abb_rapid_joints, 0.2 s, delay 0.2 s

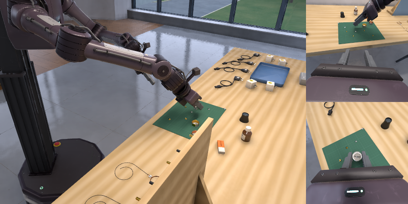R joints 78 49 -99 61 -28 11 -99, 724 -327 51, 60 31 -73, 46 -89 0, 29. L joints 38 16 -57 88 -25 -28 -134, 571 -145 80, 52 -69 -50, -80 -60 0, 45. Torso joints 724. Camera 451 -1196 602, 8 85 -52, 100 -9 1
T_ROB_R: MoveAbsJ [78.2,49.0,-99.1,61.1,-28.1,10.9,-99.4], vmax, fine, tool0;
T_ROB_R: g_MoveTo 29.1;
T_ROB_L: MoveAbsJ [37.9,16.4,-57.4,88.3,-25.4,-27.7,-133.8], vmax, fine, tool0;
T_ROB_L: g_MoveTo 44.9;
Set_torso [724.0];

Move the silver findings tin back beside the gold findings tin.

T_ROB_R: MoveAbsJ [75.6,40.8,-98.7,44.2,-26.6,13.7,-97.4], vmax, fine, tool0;
T_ROB_R: g_MoveTo 25.9;
T_ROB_L: MoveAbsJ [37.8,16.4,-57.4,88.4,-25.4,-27.7,-133.8], vmax, fine, tool0;
